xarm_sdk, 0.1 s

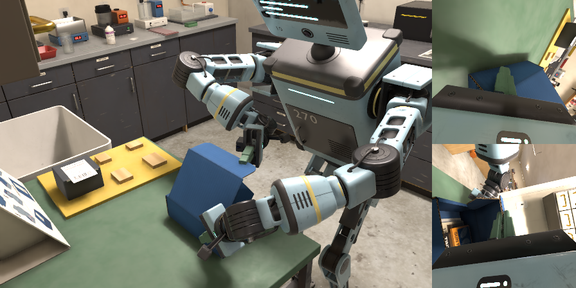R 510 52 1043, 87 49 2, -3 1 100, 2. L 664 66 893, 0 -71 -71, -2 -71 71, 0. Base. Camera 1094 653 1562, -56 -68 -48, -75 66 -5
right.set_servo_cartesian([510.1, 52.3, 1042.7, 88.6, 1.2, 119.4])
right.set_gripper_position(18)
left.set_servo_cartesian([663.9, 65.5, 893.2, 135.1, -0.6, -0.7])
left.set_gripper_position(0)
base.move(0.0, 0.0, 0.0)

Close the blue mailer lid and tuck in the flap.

right.set_servo_cartesian([513.2, 52.6, 1030.4, 76.9, 8.3, 118.4])
right.set_gripper_position(0)
left.set_servo_cartesian([663.4, 65.3, 892.9, 135.1, -0.5, -0.7])
left.set_gripper_position(1)
